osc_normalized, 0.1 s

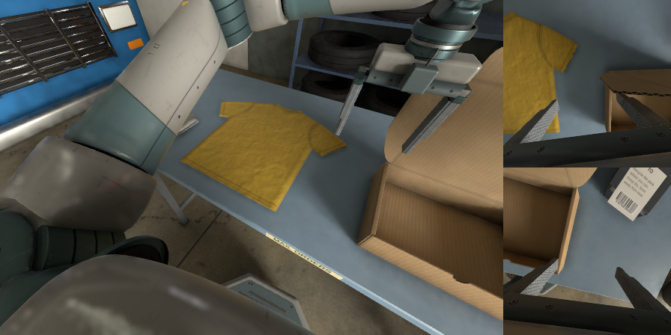R 356 -487 123, 0 0 -100, 0 -100 0, 128. L 517 -77 158, 0 0 -100, 0 -100 0, 128. Base. Head 25 50. Camera 123 30 426, 58 27 -77, 42 -91 0

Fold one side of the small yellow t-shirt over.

[-0.004, 0.003, 0.018, 0.000, 0.000, 0.000, -1.00, -0.004, 0.002, 0.019, 0.000, 0.000, 0.000, -1.00, 0.000, 0.000, 0.000, 0.000, 0.000]
